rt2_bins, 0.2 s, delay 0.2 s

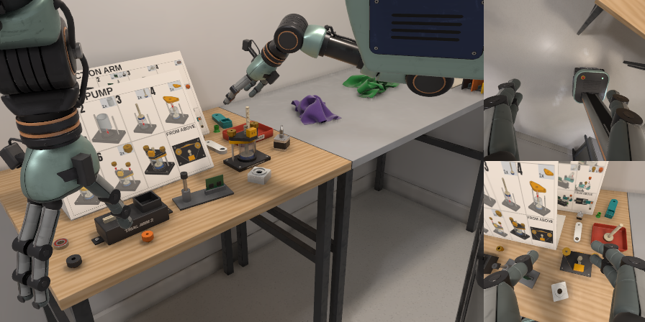R 532 -358 224, 67 -12 -73, -18 -98 0, 80, tips 0 -49 145, 12 48 147, -12 48 147. L 376 356 265, 0 0 -100, 0 -100 0, 126, tips 0 75 145, 12 -74 147, -12 -74 147. Base. Camera 4 639 586, 42 -79 -45, -89 -45 -5

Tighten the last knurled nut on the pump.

1 128 128 128 128 128 128 94 128 128 128 128 128 128 128 128 128 128 128 128 128 128 128 0 128 128 128 128 128 128 128 128 128 128 128 128
